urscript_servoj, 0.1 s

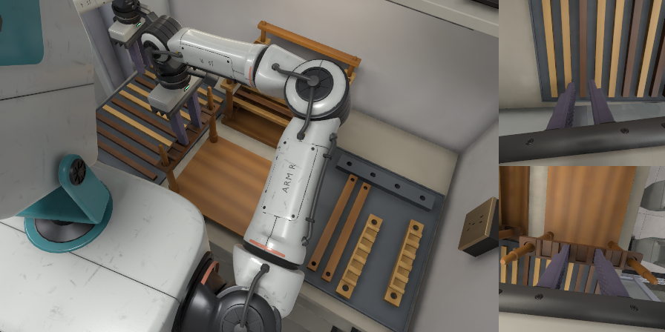R joints 113 2 -103 87 -67 84 -2, 404 37 177, -1 -8 -100, -99 13 0, 46. L joints 94 30 -103 48 -80 84 -74, 620 305 96, 0 0 -100, -100 4 0, 25. Torso joints 340. Base. Camera -10 -249 846, 49 15 -86, 36 -93 4
servoj([1.9692, 0.0374, -1.8021, 1.5231, -1.1608, 1.4672, -0.0376]) # right
rq_move(164) # right
servoj([1.6461, 0.5184, -1.7982, 0.8453, -1.3958, 1.4703, -1.2988]) # left
rq_move(206) # left
set_torso([0.340])
set_base([0.000, 0.000, 0.0000])

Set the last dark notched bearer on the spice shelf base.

servoj([1.9616, 0.0372, -1.8074, 1.5264, -1.1676, 1.4589, -0.0351]) # right
rq_move(183) # right
